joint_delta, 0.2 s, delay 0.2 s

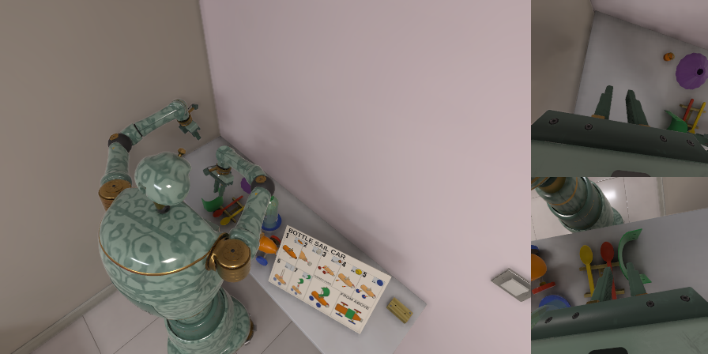R joints 93 -8 -102 62 143 -98 110, 419 101 117, -37 8 -93, 25 97 -1, 26. L joints 88 52 -71 81 110 -101 -137, 603 351 222, 27 -7 -96, -26 -96 0, 24. Torso joints 323. Base. Camera -212 -508 1230, 56 31 -76, 48 -87 0

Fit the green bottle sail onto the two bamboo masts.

R471506490517460542500500 B500500500
